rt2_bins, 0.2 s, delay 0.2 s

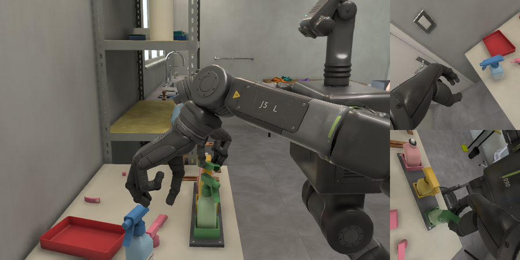R 333 -12 229, 16 23 -96, -82 -51 -26, 19, tips 15 29 124, 23 63 126, 7 63 125, -10 42 56, -22 42 51. L 429 330 293, 0 0 -100, -100 0 0, 27, tips 15 -26 125, 24 -68 126, 6 -68 125, -10 -41 66, -21 -39 59. Base. Camera 347 860 564, 3 -96 -26, -100 -3 0

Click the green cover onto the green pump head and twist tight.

0 128 128 128 128 128 128 243 128 128 128 128 128 128 128 128 128 128 128 128 128 128 128 128 128 128 128 128 128 184 128 128 128 128 128 128 128 128 128 128 128 128 128 128 128 128 128 128
